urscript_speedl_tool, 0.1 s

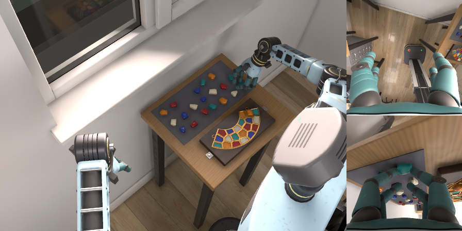R 301 1343 908, -37 91 -16, 40 0 -92, 22, tips 18 -18 131, 19 20 131, -19 13 130, -19 -13 130. L -157 977 341, 0 100 0, 58 0 81, 112, tips 19 66 131, 19 -66 131, -19 -66 131, -19 66 131. Base. Camera 1366, 2 87 49, 100 -2 0

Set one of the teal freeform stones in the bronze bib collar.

speedl(in_tool([-0.036, 0.006, -0.073, 0.00, 0.00, 0.00]), a=5) # right
rq_move(239) # right
set_thumb([0.000, 0.000, 0.000]) # right
set_index([0.000, 0.000, 0.000]) # right
set_middle([0.000, 0.000, 0.000]) # right
set_ring([0.000, 0.000, 0.000]) # right
speedl(in_tool([0.003, 0.003, 0.001, 0.00, 0.00, 0.00]), a=5) # left
rq_move(0) # left
set_thumb([0.000, 0.000, 0.000]) # left
set_index([0.000, 0.000, 0.000]) # left
set_middle([0.000, 0.000, 0.000]) # left
set_ring([0.000, 0.000, 0.000]) # left
set_base([0.000, 0.000, 0.00])
